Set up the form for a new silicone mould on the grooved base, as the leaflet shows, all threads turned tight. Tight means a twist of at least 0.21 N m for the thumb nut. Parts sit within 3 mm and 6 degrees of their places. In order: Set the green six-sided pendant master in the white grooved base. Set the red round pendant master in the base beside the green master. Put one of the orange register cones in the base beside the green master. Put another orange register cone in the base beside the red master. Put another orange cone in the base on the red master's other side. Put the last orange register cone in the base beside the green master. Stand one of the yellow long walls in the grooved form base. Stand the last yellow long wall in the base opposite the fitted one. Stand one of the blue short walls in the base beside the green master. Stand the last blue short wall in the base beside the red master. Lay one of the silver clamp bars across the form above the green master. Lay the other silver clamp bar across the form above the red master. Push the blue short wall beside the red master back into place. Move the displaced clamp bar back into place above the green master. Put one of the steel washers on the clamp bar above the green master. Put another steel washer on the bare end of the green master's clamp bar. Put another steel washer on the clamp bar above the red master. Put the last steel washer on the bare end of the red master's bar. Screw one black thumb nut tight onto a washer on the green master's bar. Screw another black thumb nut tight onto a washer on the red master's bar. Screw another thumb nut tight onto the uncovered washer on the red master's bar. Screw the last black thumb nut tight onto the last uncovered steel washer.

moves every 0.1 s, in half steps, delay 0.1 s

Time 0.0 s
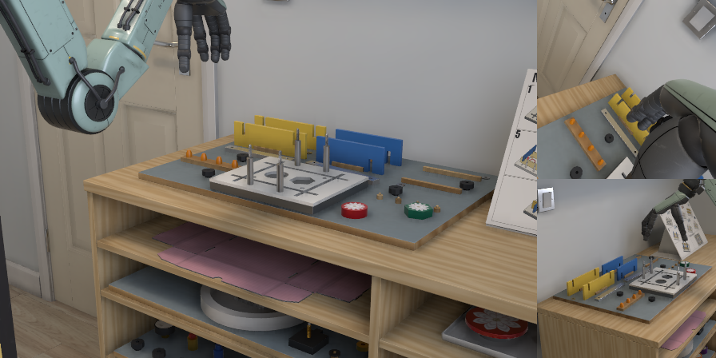C518 R468555620500600500524500597115t519487648i527625649m505626650r484626645e429559541

hold
Rm500498500
Ri497500500m500477498r500488501
Ri495500500m501448482r500451492
Ri493500499m502435455r502430465
Rm502453449r503439438
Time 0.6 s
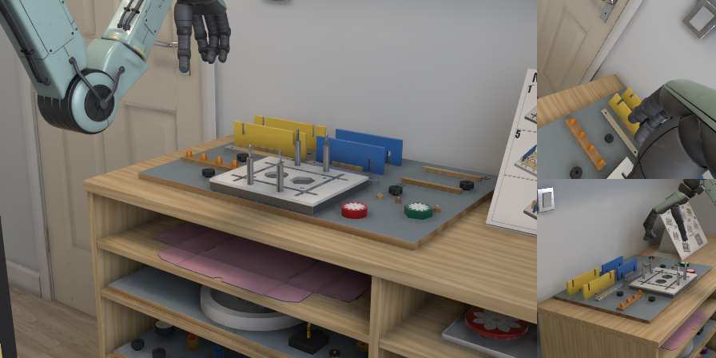C518 R468555620500600500524500597099t519487648i524624649m506586640r483593643e429559541

Rm502479463r504471444
Rm501495485
Rm501498492
Rm500500495
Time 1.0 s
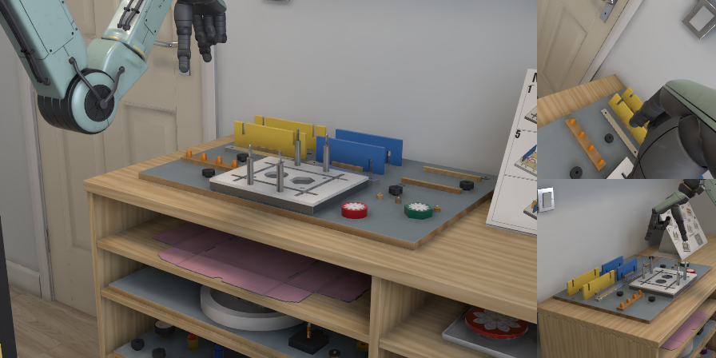C518 R468555620500600500524500597081t520487647i520621650m508552594r487548581e429559541

Rm500500496r500500499 B501500497
B504500490
B508500479
B512500469
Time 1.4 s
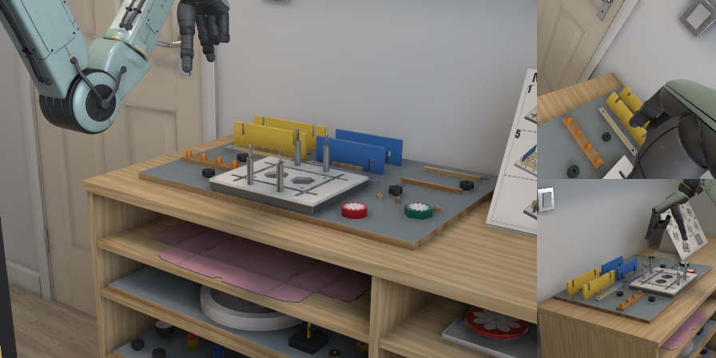C518 R472555619500600500527500596081t520487647i520621650m508553590r487548580e432559542

R504502502 B515499460
B517499453
B519499448
B522499443
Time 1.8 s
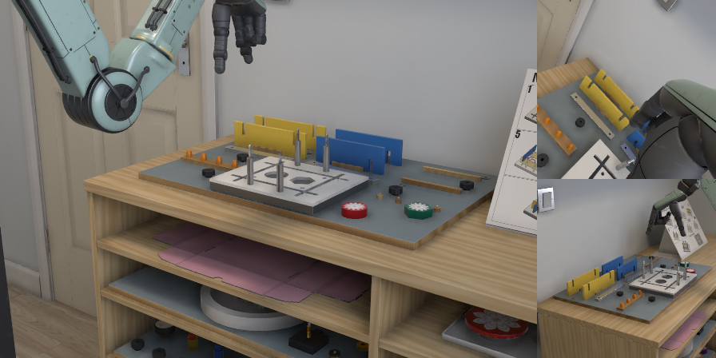C518 R493555615500600500541500591081t520487647i520621650m508553590r487548580e441559544

R501500498 B523499439
B523499438
B523499438
B522499441
